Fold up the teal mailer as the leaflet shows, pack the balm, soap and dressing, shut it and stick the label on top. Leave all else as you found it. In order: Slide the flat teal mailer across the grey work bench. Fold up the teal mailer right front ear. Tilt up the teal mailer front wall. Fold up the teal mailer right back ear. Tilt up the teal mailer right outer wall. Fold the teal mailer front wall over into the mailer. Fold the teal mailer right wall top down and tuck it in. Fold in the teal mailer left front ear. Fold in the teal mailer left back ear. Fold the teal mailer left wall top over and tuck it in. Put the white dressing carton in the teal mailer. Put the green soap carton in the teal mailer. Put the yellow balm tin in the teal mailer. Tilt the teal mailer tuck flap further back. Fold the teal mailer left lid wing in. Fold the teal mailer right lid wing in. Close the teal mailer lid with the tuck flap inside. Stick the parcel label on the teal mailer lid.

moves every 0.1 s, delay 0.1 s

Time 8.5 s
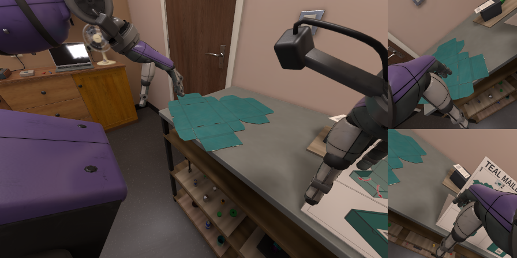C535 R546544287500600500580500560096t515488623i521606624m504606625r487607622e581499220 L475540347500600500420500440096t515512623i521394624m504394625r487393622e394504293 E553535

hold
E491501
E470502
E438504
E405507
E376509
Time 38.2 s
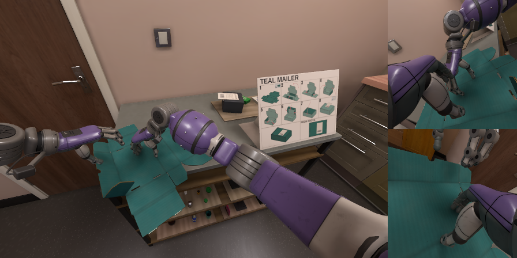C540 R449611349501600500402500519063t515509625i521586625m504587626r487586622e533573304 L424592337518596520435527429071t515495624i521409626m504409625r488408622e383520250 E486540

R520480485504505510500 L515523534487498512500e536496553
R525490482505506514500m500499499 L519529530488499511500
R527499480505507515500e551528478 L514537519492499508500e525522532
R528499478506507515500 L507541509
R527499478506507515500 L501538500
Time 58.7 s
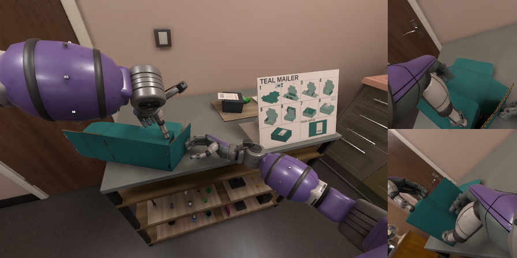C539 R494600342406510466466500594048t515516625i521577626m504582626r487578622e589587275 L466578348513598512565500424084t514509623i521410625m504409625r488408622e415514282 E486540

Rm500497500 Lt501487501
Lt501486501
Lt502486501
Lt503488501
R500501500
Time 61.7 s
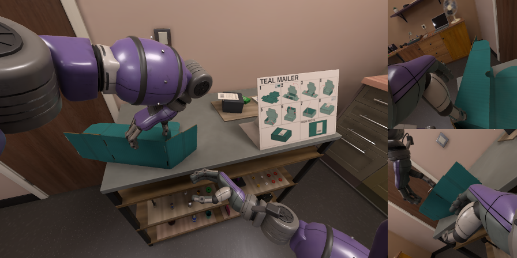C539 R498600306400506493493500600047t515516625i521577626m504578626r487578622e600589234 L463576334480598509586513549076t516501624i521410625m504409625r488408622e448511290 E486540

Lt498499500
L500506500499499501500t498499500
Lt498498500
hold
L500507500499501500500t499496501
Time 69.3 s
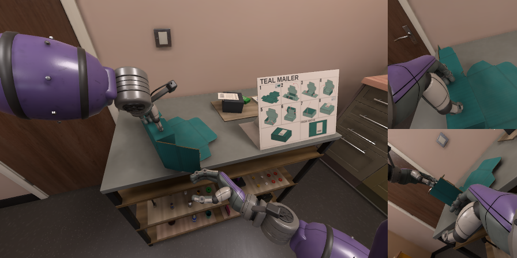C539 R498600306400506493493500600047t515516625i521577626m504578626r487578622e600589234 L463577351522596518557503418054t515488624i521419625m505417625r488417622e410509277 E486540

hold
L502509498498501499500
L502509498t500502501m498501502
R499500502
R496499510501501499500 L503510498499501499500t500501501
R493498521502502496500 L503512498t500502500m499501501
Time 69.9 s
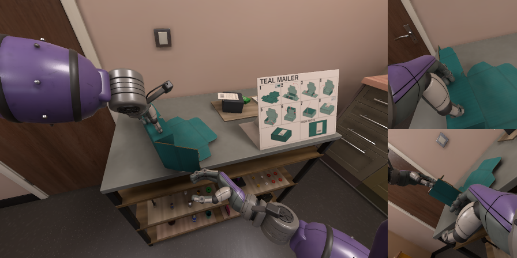C539 R498600307400506493493500600047t515516625i521577626m504578626r487578622e599589236 L463577351522596519557503418057t515491625i521419625m504418626r488417622e410509277 E486540

R491496528503502495500 L502512498499500499500t500495500i500503500m500503500
R492496530503501495500 Lt500490499i500506500m500505499
R494497530502499496500m500499500 L502512499t500486499i500507500
R498497531501497497500 Lt500489499i500503500
R501498531500494498500 Lt499493499i500499500m500503500
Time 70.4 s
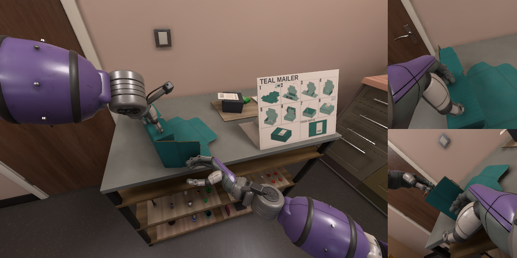C539 R494599321401513494494495600046t515516625i521577626m504578626r487578622e600585256 L463577351522595520557503418048t517484624i521425625m505419625r488417622e410509277 E486540

R503499529499493499500 Lt498499500i500497500m499501501
R502499519499495499500 Lt498503500i500497500m499499501
Rm500501499 Lt498504500i500497500
Lm499498501
Lt498505501i500498500
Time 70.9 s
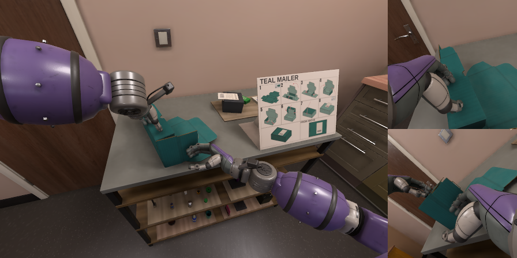C539 R495598330402515486486496599046t515516625i521577626m504577625r487578622e599583263 L463577351522595520557504418045t517481623i521421625m505421624r488417622e410509277 E486540

R500501502
R501502511499497500500 L503511500498500501500t498506501
R501502522499494501500e491500517 L505512502497500503500i500499500
R500503529498493501500e486502522 L506513503497501504500
R499504530498493501500e483503523 L506514503497501503500
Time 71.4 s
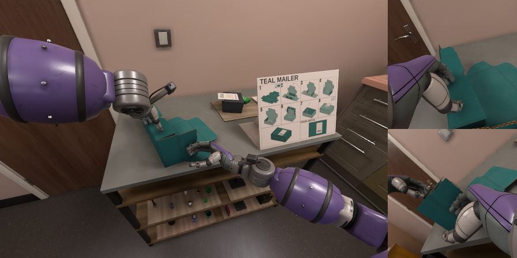C539 R495598334403514482482497598046t515516625i521577626m504578625r487578622e598583267 L464577351520596519557504418046t517481624i521420625m504421624r488417622e412509278 E486540

R496505529497494502500m500501501 L504513501498500502500
R494504527498495502500 L502513500498500501500
R495503517m500503501
hold
R499501502i500503500m499503501
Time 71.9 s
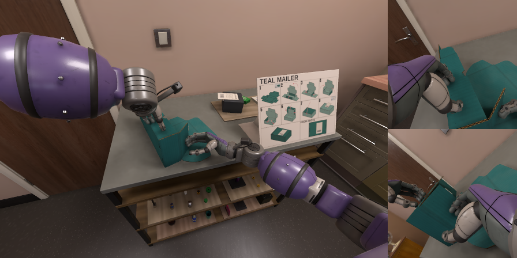C539 R493600347405510472472500596045t515516625i521575625m504577625r487578622e588586277 L466578352517597517557504418046t517481624i521419625m505421624r488417622e415509280 E486540

Ri500504500
R498501502i501505500
R490501503m500503500
R481501505500501500500i501505500
R474500503500499500500m500501500
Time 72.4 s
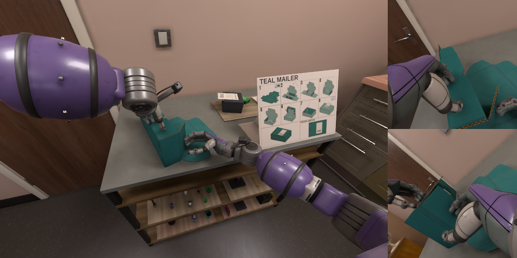C539 R490600348404511473472500596046t515516625i521575625m504580626r487578622e586586279 L465578352517597517557504418046t517481624i521419625m505421624r488417622e415509280 E486540

R470500500499496500500t500503500i500501501m500497500r500498500
R471501495500491500500t500505500i500497501m500494500r500495500
R472501490500488500500t500505500r500495500 L500513499
R474501486500487499500t500505500i500494500m500494500r500495500
R478501486500489499500t500505500i500500499m501500500r500495500e488497512
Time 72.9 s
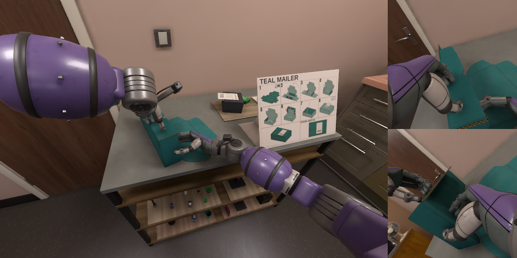C539 R478600345409510461460500592039t515521625i521575626m504575626r487574622e578588284 L465578352517597516557504418046t517481624i521419625m504421624r488417622e415509280 E486540

R485501489500492500500m500501500r500495500
R491501494500495500500t500504500i500501500r500495500
R494501497500496500500t500505500i500501501r500499500
R495501498500496500500t500505500
R496501498t500505500i500501500r500501500
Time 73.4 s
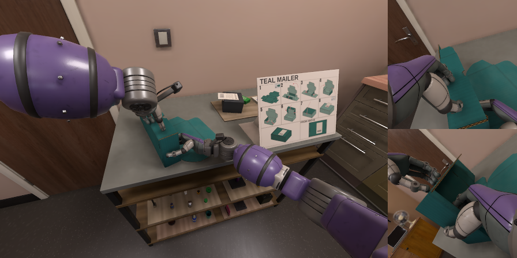C539 R472600341414511450449499586033t515527625i521575626m504575626r487570622e573587288 L465578352517597516557504418046t517481624i521419625m504421624r488417622e415509280 E486540

Rt501511497i499492499m500496499r500498499
Rt502523491i499484496m501492497r500496499
R500501500499501500500t504534484i499478494m501488496r501494499
Ri500483495
R501500504t504531486i500489497m500494499r500496499
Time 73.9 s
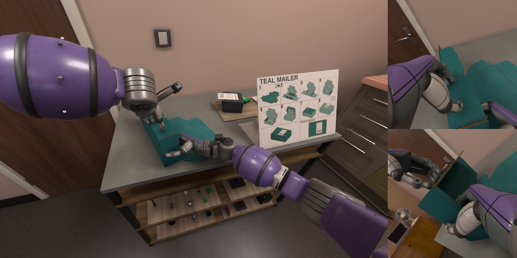C539 R472600339415510449449500586007t515540621i520559622m505564622r488566621e573587288 L465578353517597517557504418047t518481624i521419625m504418624r488417622e415509280 E486540

Ri500493498m500496500r500497499
R501500505500502500500t503524489i500491498m500497500r500497500
Rt503525488i500489497m500496500r500498500
Rt503526487i499488496m500495499
Ri499487495r500498500
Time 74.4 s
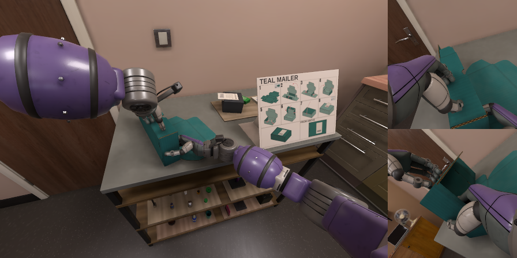C539 R472600339414510450449500586004t515541622i521560623m504561623r488562620e574587287 L465578353517597517557505418047t518481624i521419625m504418624r488417622e415509280 E486540

Rt503527487m500495498
Rm500495498r500498500 L500511499
Ri500488496r500497499 L500500499
L499487498499501500500t497502501i500507500m500506501r500508500e500490496
Rm500494497 L492477492501505501500t499489499i500513499m500510500e488484486
Rt503525487i499486495m500493497 L483475482502511503500t501474494i499519497m500512498e474485476
L475484472503515505500t503465489i499521495m500512497e465490469
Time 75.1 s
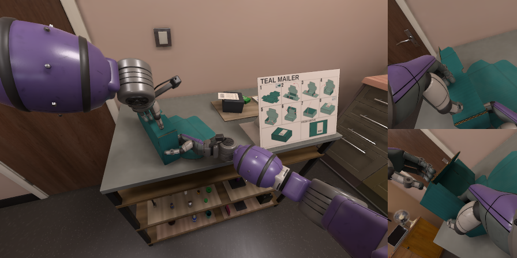C540 R472600340414510450450500587004t515543622i521561624m504562623r488562621e573587287 L463571349516597516553505415037t516478624i521428625m504425625r488424622e409503274 E486540

R499500499500500499500t503526487i499484494m500491496 L471494468503517506500t499507501i500495501m500499501e460496464
R496499498503500494500 L470499467503518506500e459502460
R493497496506500489500 L469499466504518506500e458511456
R490496494508500486500 L469499466504518506500e460518453
R489496493509500484500 L469499466503518506500e462525449
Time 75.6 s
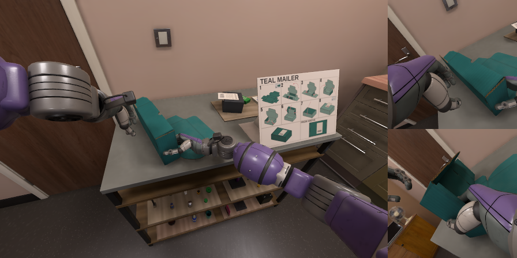C540 R470600339416522451450500587004t515543622i521561624m504561623r488562621e577581291 L447568332510598519523516404037t515479624i521427625m504426625r488425622e388506252 E486540

R488496493510500483500 L469499466503518507500e465530445
R488498493510500482500 L469500466503518507500e472532443
R488498493509500483500 L470499467503517506500e479529440
R489500493509500483500t503526487i499485495m501490496r500496499 L471500469503516506500
R489502492509499483500 L481500480502511504500
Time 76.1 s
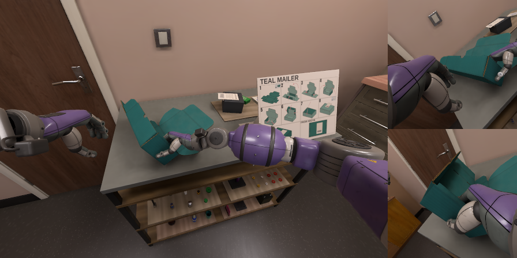C540 R465600335426552457450500587004t515543622i521561624m504561623r488562621e579563302 L433567316506597522492523403039t515480624i521426625m504426625r488425622e375519227 E486540

R489502493510500482500 L493500492
R490504495510500483500 L500500500500501500500
R490503496510499483500r501495498
R491504496510498483500
R493505496511497483500e479489510
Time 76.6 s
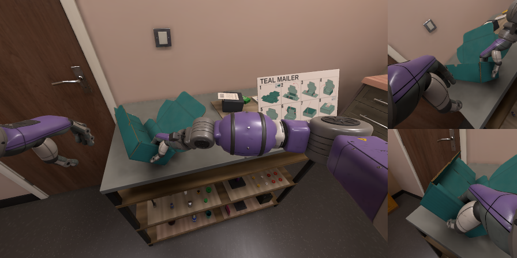C540 R459602332449581470448500586004t515542623i521560625m504561623r488561621e569554310 L428567311505597524481525405039t515480624i521426625m504426625r488425622e374523217 E486540

R496507496510495484500e481487509
R499507497510492485500t502526487m500490495r500496499e483487508
R502508499510491487500e487489506 L500501500
R505507499510489487500
R507507500510488488500
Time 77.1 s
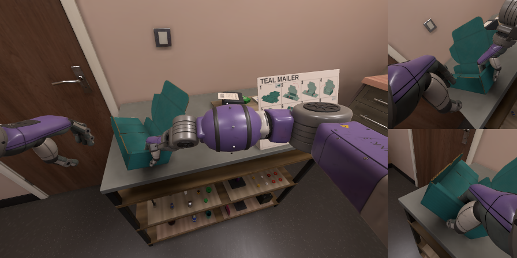C540 R460606331476595482438499579003t516542623i521561625m504560623r488560620e561548313 L428567311505597524481524405039t515480624i521426625m504426625r488425622e374523217 E486540

R509508501510487490500
R511508502509486491500
R512507504509485492500t500525488m501491495r500498499
R514506505509484493500
R515506505508483494500
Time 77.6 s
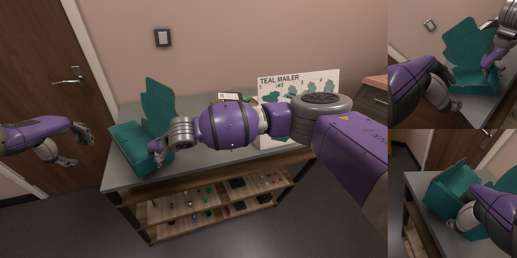C540 R466610333496600497420499560003t516542623i521561625m504559622r488558620e561544314 L428567311505597524481525405039t515480624i521426625m504426625r488425622e374523217 E486540

R515505506506482496500
R516505508505482497500e509487499
R517503510505481498500e509486499
R517502510503481498500e510489498
R517502511502480499500e508492498
